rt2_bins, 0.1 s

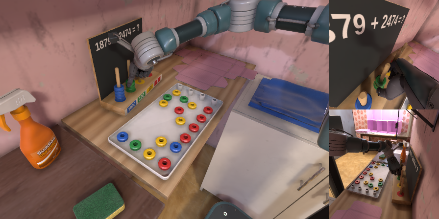R 653 46 81, 31 21 -93, 55 -83 0, 27, tips 15 18 124, 15 76 126, 7 44 73, -10 40 65, -22 40 57. Camera 170 425 457, 48 -59 -65, -74 -67 6

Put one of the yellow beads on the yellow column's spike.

0 119 123 131 128 128 128 181 128 128 128 128 128 128 128 128 128 128 128 128 128 128 129
